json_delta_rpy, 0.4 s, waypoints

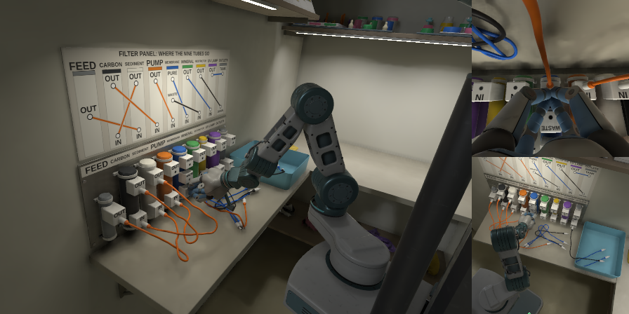R 617 139 945, 82 22 -53, 19 77 61, 0, tips 0 -9 159, 13 0 160, 0 9 158, -11 0 157. Base. Camera -102 664 1472, 64 -65 -40, -68 -72 8

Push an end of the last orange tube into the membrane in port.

{"arm": {"position": {"x": 0.0, "y": 0.1, "z": -3.1}, "rotation": {"roll": 0.0, "pitch": 0.5, "yaw": 0.0}, "grip": 0.28, "thumb": {"thumb_x": 0.0, "thumb_y": -26.0, "thumb_z": -1.7}, "index": {"index_x": 17.8, "index_y": 0.0, "index_z": -3.0}, "middle": {"middle_x": 0.0, "middle_y": 22.9, "middle_z": -0.2}, "ring": {"ring_x": -29.2, "ring_y": 0.0, "ring_z": -1.0}}, "base": {"forward": 0.1, "left": 0.0, "turn_left": 0.0}}
